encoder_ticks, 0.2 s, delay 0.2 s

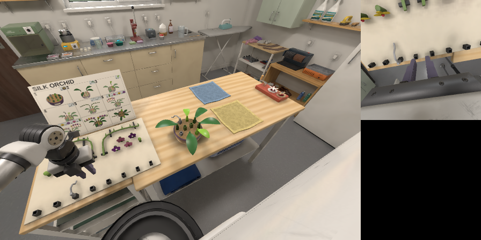R joints -91 99 89 125 81 86 -35, 584 184 106, -1 -1 -100, 3 -100 1, 24. Torso joints 664. Base. Camera 242 -36 607, 62 -31 -72, -45 -89 0
1011,3173,3058,3469,2970,3027,1648,24,664,0,0,2048

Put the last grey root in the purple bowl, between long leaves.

924,3152,3092,3414,3006,3022,1814,24,664,0,0,2048
